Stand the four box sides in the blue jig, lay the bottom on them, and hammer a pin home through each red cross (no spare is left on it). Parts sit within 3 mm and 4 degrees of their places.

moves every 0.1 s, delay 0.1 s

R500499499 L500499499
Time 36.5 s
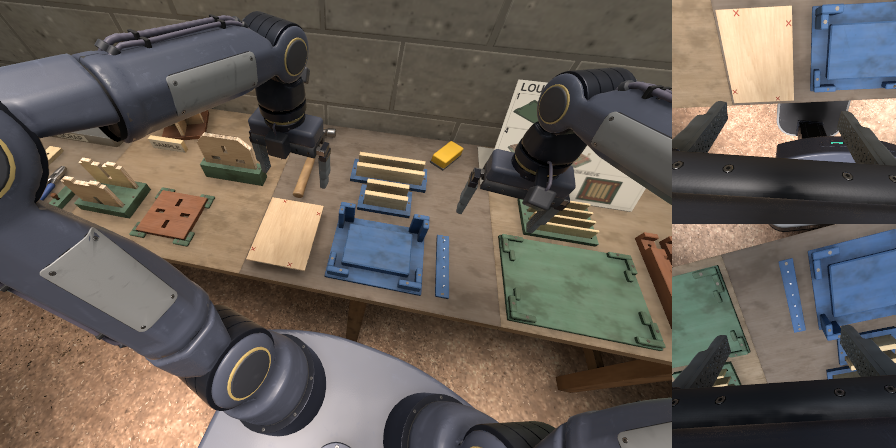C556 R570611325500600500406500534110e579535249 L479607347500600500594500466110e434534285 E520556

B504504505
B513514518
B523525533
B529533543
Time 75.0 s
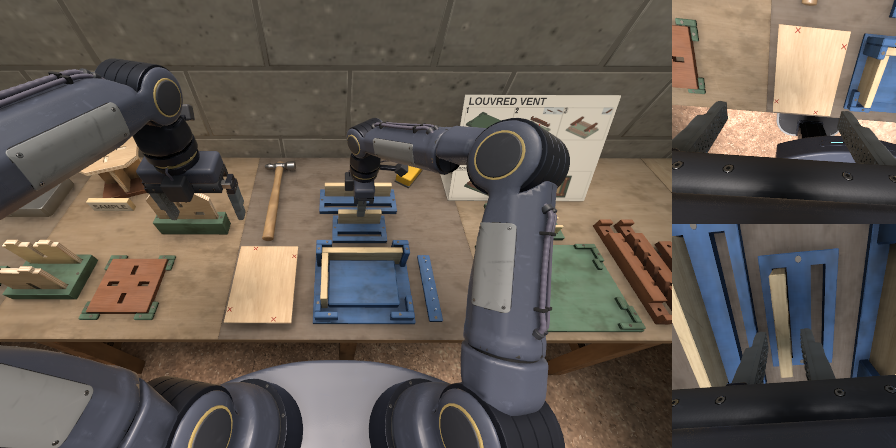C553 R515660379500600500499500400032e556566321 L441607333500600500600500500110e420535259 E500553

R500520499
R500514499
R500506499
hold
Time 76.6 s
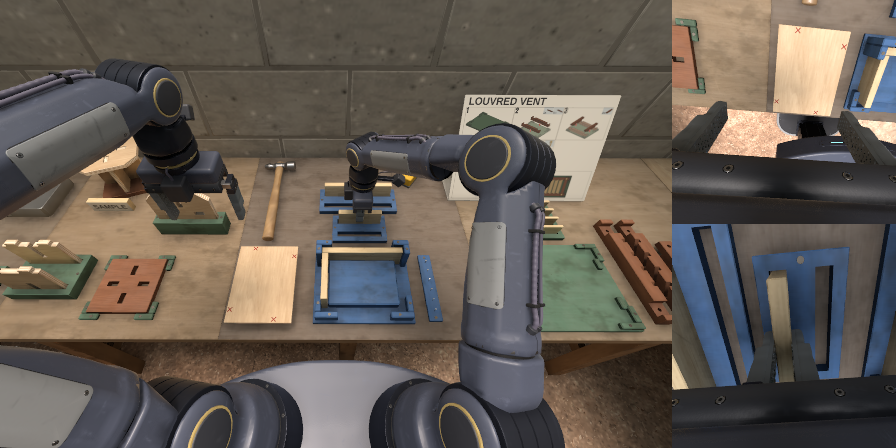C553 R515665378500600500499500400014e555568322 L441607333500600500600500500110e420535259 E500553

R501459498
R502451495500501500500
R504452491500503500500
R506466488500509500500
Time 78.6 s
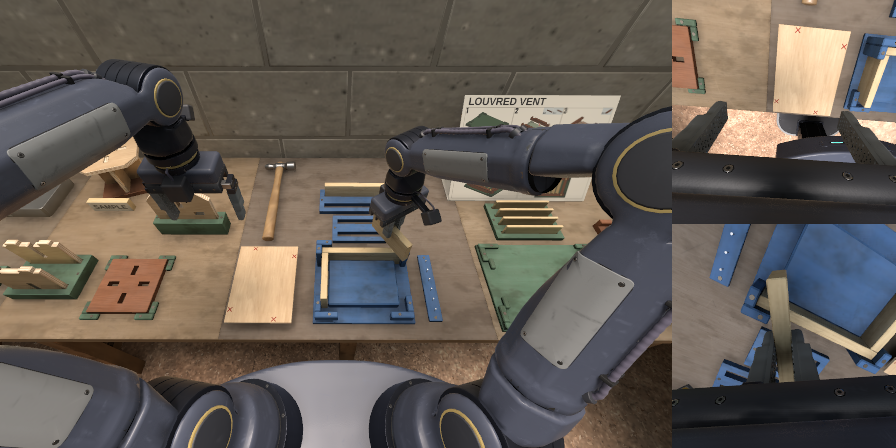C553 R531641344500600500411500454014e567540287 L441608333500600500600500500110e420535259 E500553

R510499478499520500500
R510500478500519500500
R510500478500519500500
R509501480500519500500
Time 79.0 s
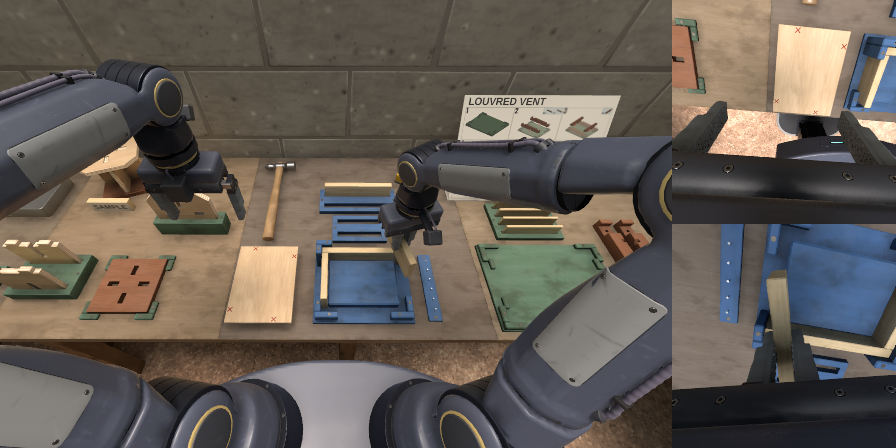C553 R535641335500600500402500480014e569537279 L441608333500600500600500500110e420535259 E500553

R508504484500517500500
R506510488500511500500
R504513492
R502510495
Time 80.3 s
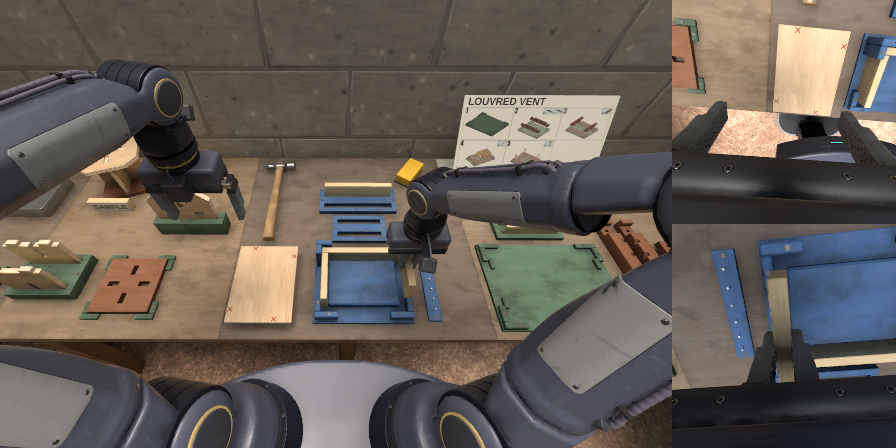C553 R538649329500600500400500501014e568538281 L441608333500600500600500500110e420535259 E500553

R502527499
R501523499
R500521499
R500518499
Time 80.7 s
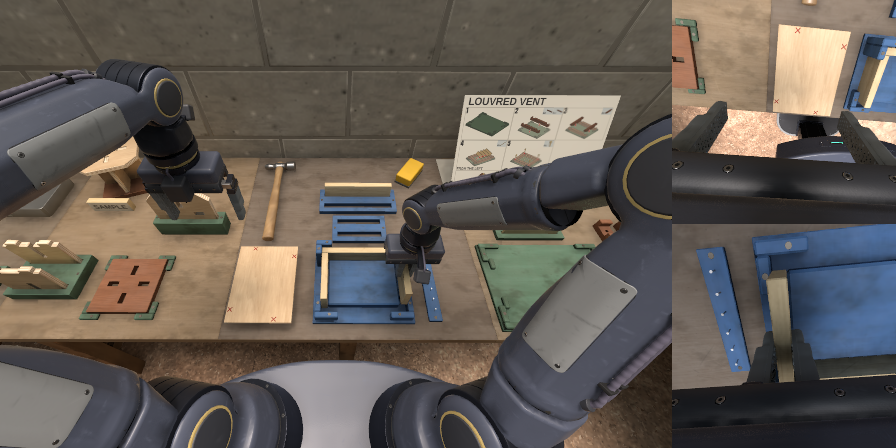C553 R538660329500600500400500501014e565540289 L441608333500600500600500500110e420535259 E500553

R500513500
R500508501500500500518
hold
hold
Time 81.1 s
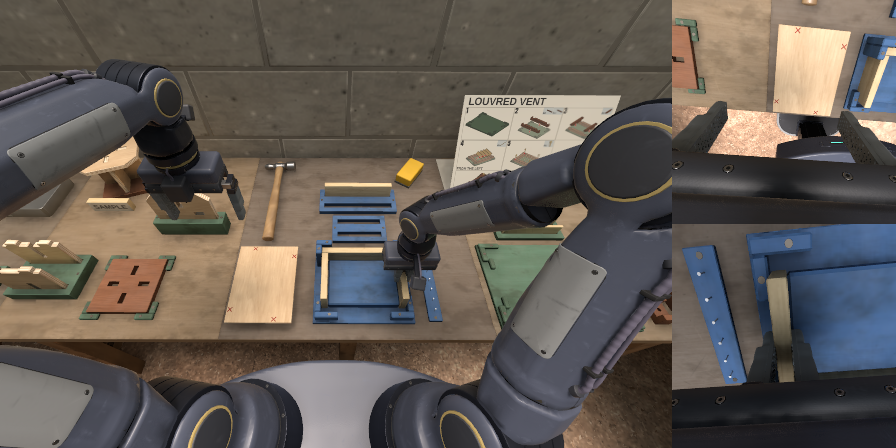C553 R538665330500600500400500501014e564542293 L441608333500600500600500500110e420535259 E500553

hold
hold
hold
hold
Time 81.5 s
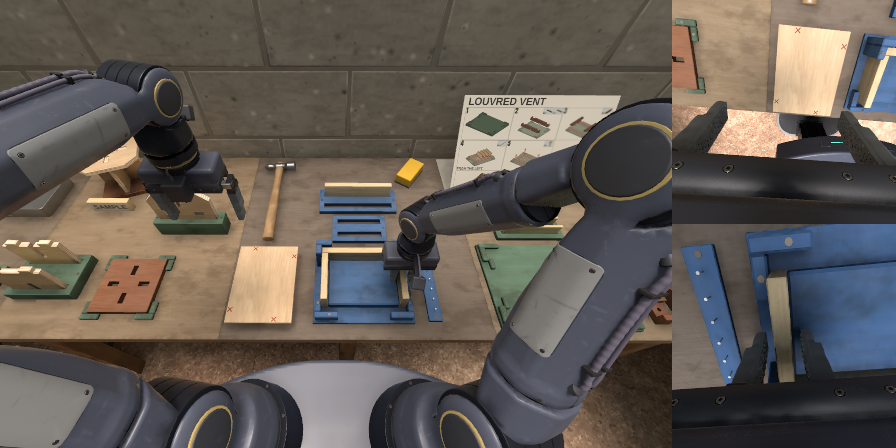C553 R538665330500600500400500501032e564542293 L441608333500600500600500500110e420535259 E500553

hold
R501492499
R501482499
R500467501
R498458504500499500500
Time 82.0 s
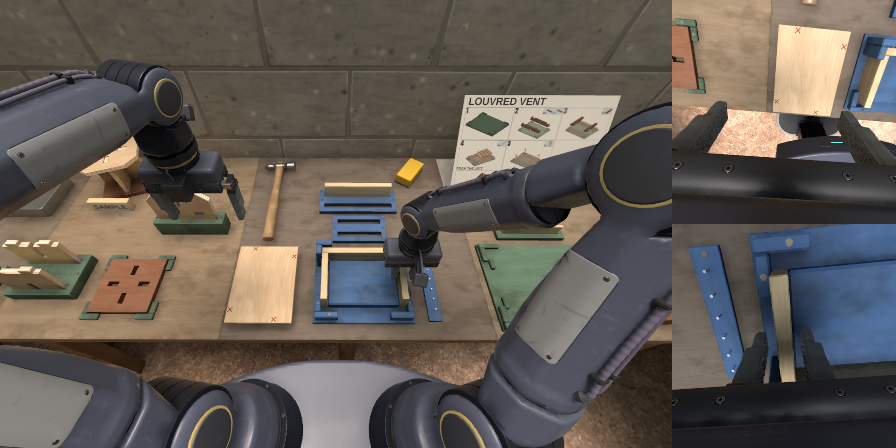C553 R538658330500600500400500501032e566540287 L441608333500600500600500500110e420535259 E500553

R496463511500494500500
R494476518500488500500
R493489524500484500500
R492496527500482500500
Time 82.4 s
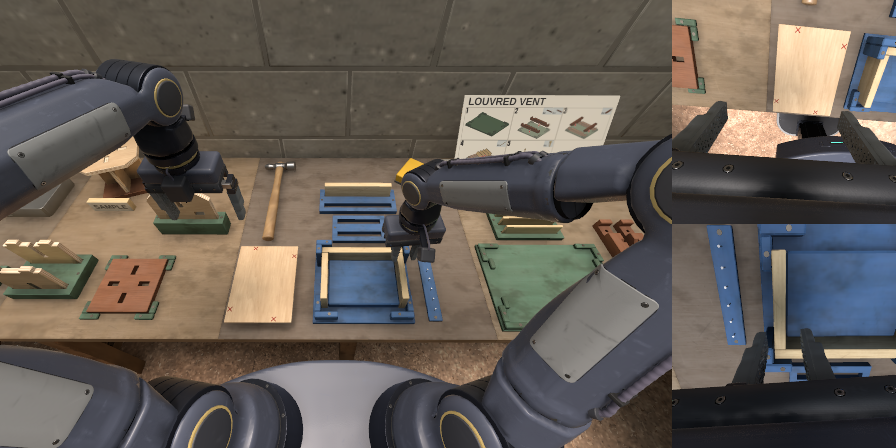C553 R536647337500600500401500486032e567539285 L441608334500600500600500499110e420535259 E500553

R491499528500482500500
R491500529500482500500
R491501530500481500500
R492501530500481500500
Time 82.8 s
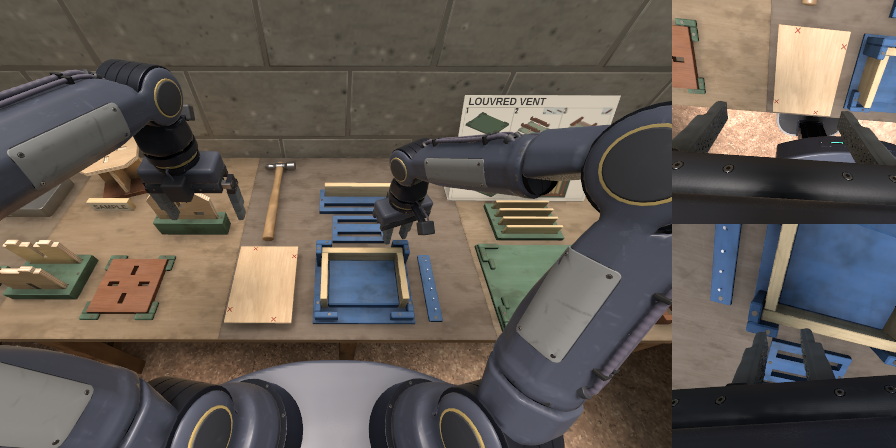C553 R532647350500600499408500460032e565543295 L441608333500600500600500500110e420535259 E500553

R491500530501481500500
R491500530501482500500
R491501530501482500500
R491501530500482500500
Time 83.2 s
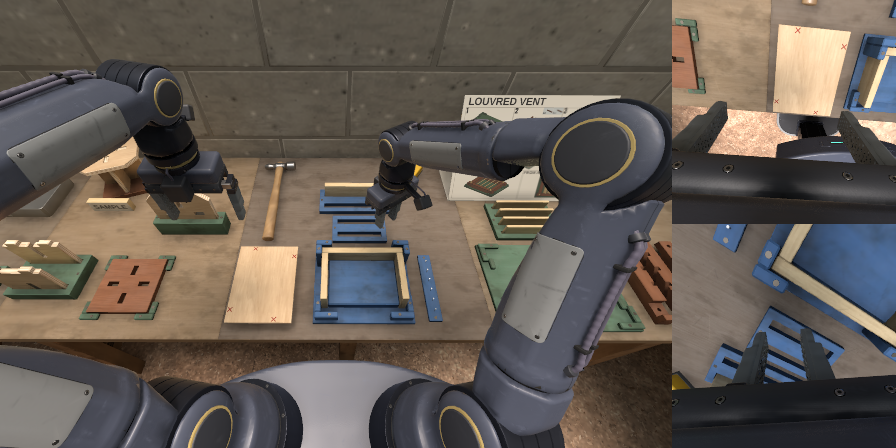C553 R528647363500600500423500437032e563549304 L441608333500600500600500500110e420535259 E500553

R491501530500482500500
R491500530501482500500
R491500530501481500500
R491500529500481500500
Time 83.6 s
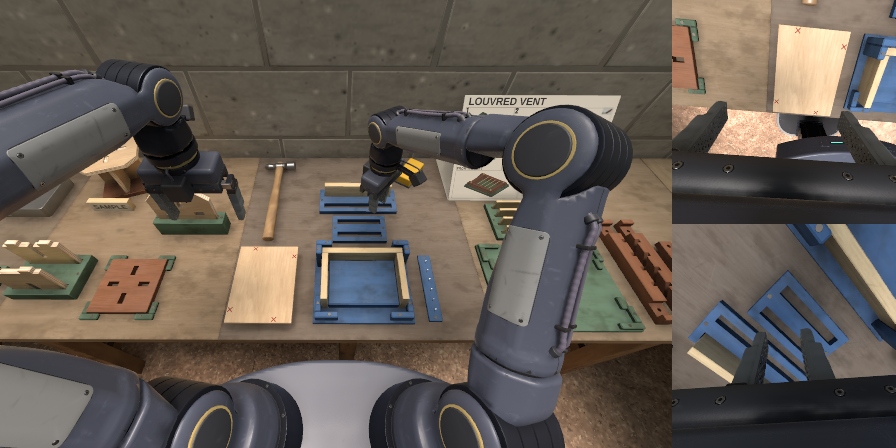C553 R525648376500600500442500418032e560557313 L441608333500600500600500500110e420535259 E500553

R491501530500482500500
R491501530501482500500
R491501530501481501500
R491500529500481501500
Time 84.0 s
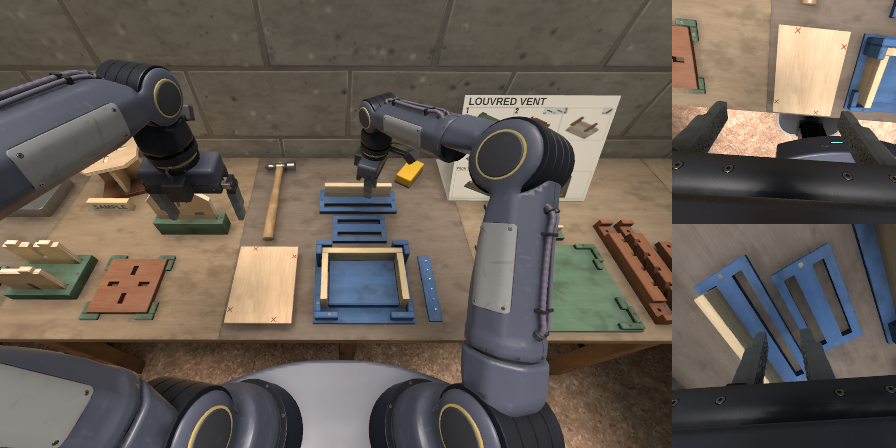C553 R521648389500600500466500406032e555567322 L441608333500600500600500500110e420535259 E500553

R492501530500482500500
R491502529501482500500
R492507526501483500500
R494513521501486500500
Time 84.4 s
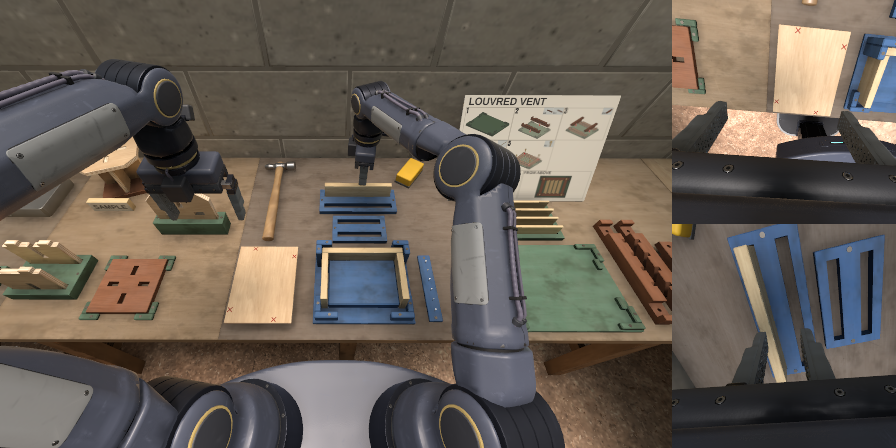C553 R517650401500600499492499400032e547580329 L441608333500600500600500500110e420535259 E500553

R496517513501492500500
R498516505
R500510501
hold
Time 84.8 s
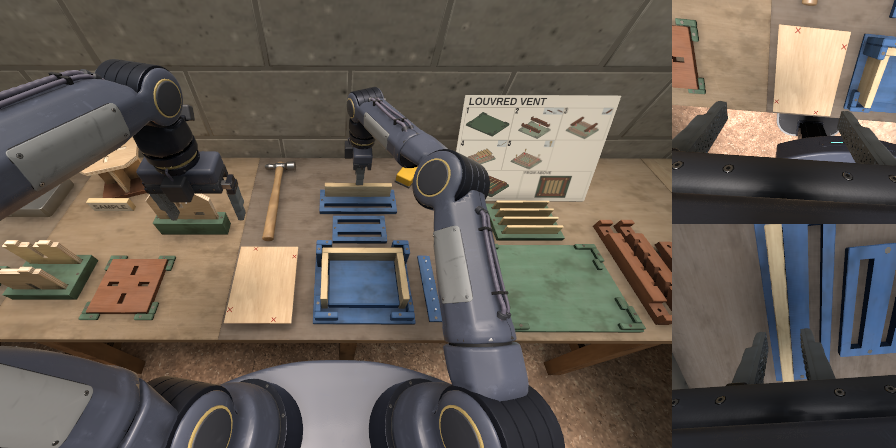C553 R516656405500600500499500400032e544587332 L441608333500600500600500500110e420535258 E500553

R501499499500500500500
hold
hold
R500505499
R500511499
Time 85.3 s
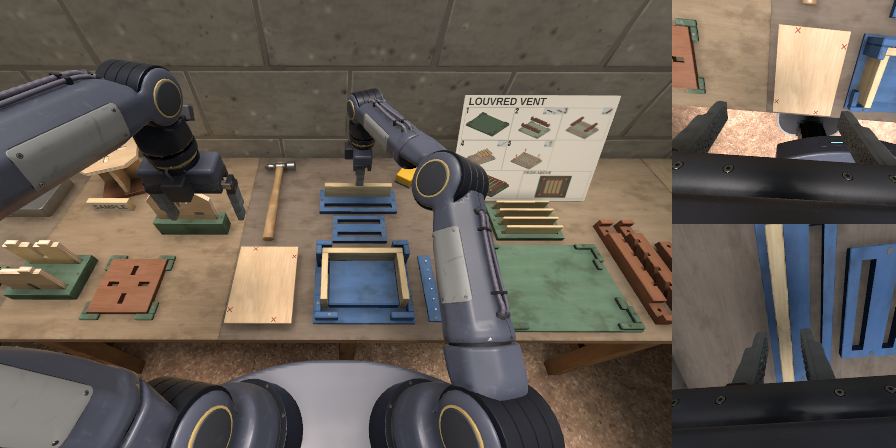C553 R516657405500600500499500400032e544587332 L441608333500600500600500500110e420535259 E500553

R500519498
R500522499
R500520499
R500514499
